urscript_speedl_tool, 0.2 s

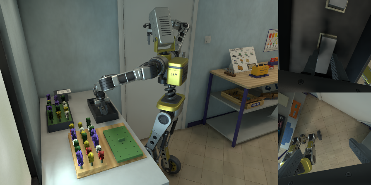R 115 364 1923, 0 100 0, 45 0 89, 110. L -269 805 1411, 12 99 3, 91 -12 40, 30. Base. Camera 839, 0 41 91, 100 0 0

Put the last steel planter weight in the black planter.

speedl(in_tool([0.000, 0.000, 0.000, 0.00, 0.00, 0.00]), a=5) # right
rq_move(0) # right
speedl(in_tool([-0.004, -0.012, 0.000, 0.00, 0.05, 0.00]), a=5) # left
rq_move(210) # left
set_base([0.000, 0.000, 0.00])
